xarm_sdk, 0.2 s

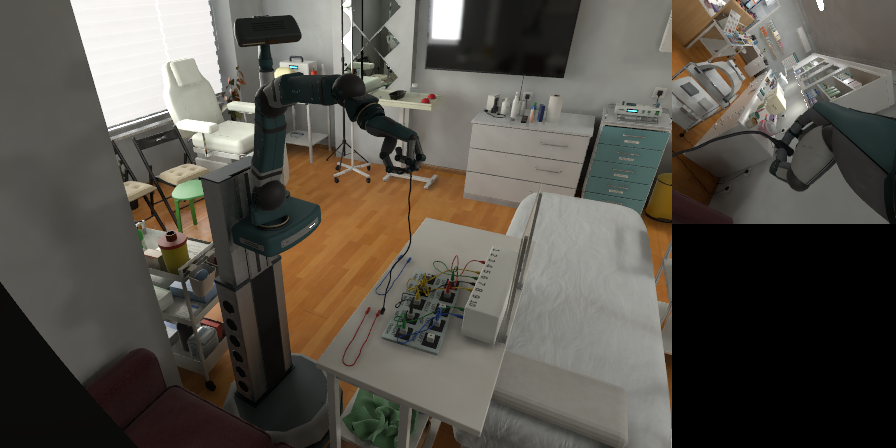R 644 -167 1537, 31 -30 -90, 95 1 32, 1, tips 18 35 106, 19 57 107, 6 45 62. Base. Camera 1026 -962 1915, -51 71 -49, 82 57 -3
arm.set_servo_cartesian([643.8, -166.6, 1537.4, 160.3, 16.7, 84.5])
arm.set_gripper_position(13)
arm.move_thumb(18.1, 34.6, 106.4)
arm.move_index(18.7, 57.1, 107.4)
arm.move_middle(6.4, 45.1, 62.3)
base.move(0.0, 0.0, 0.0)

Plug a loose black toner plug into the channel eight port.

arm.set_servo_cartesian([643.9, -166.6, 1537.4, 160.2, 16.6, 84.6])
arm.set_gripper_position(0)
arm.move_thumb(18.1, 40.7, 104.0)
arm.move_index(19.6, 51.9, 105.0)
arm.move_middle(6.4, 45.1, 62.2)
base.move(0.3, 0.0, 0.0)
